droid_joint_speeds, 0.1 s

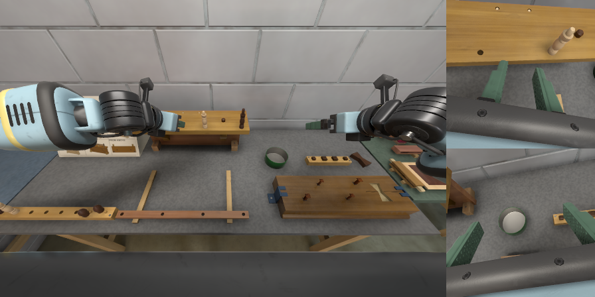R joints 68 68 -39 129 -127 77 48, 506 -323 1115, 74 6 -67, 8 -100 0, 110. L joints 113 49 -96 121 -131 64 69, 547 160 1090, 72 -19 -67, -26 -97 0, 35. Torso joints 479. Base. Head 0 47. Camera 142 0 1399, 68 0 -73, 0 -100 0

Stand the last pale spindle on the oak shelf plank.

[0.01, -0.01, 0.00, 0.00, 0.00, 0.01, 0.00, 0.00, 0.00, 0.72, -0.04, 0.27, 0.26, -0.15, -0.42, 0.68, -0.001, 0.000, 0.000, 0.00, 0.00, 0.00]
